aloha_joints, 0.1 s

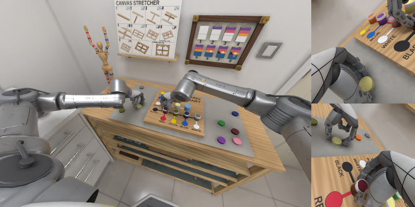R joints 78 30 -68 91 -121 62 -139, 602 108 62, 1 1 -100, 77 64 2, 27, tips 15 26 134, 26 70 135, 7 69 135, -11 47 60. L joints 45 75 -60 124 43 -54 56, 613 297 29, 2 -1 -100, -97 26 -2, 35, tips 14 -23 134, 25 -74 136, 7 -75 135, -11 -43 71. Torso joints 624. Base. Camera 135 27 530, 71 22 -67, 30 -95 0
[0.791, 1.305, -1.049, 2.156, 0.757, -0.943, 0.985, 0.34, 0.014, -0.023, 0.134, 0.025, -0.074, 0.136, 0.007, -0.075, 0.135, -0.011, -0.043, 0.071, 1.362, 0.516, -1.183, 1.591, -2.119, 1.086, -2.425, 0.26, 0.015, 0.026, 0.134, 0.026, 0.070, 0.135, 0.007, 0.069, 0.135, -0.011, 0.047, 0.060, 0.624, 0.000, 0.000, 0.000]

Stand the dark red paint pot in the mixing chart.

[0.790, 1.305, -1.049, 2.154, 0.755, -0.941, 0.986, 0.18, 0.014, -0.026, 0.134, 0.025, -0.070, 0.135, 0.007, -0.070, 0.135, -0.011, -0.043, 0.072, 1.358, 0.516, -1.186, 1.590, -2.125, 1.081, -2.423, 0.12, 0.014, 0.038, 0.132, 0.025, 0.065, 0.134, 0.007, 0.064, 0.133, -0.012, 0.046, 0.060, 0.624, 0.000, 0.000, 0.000]
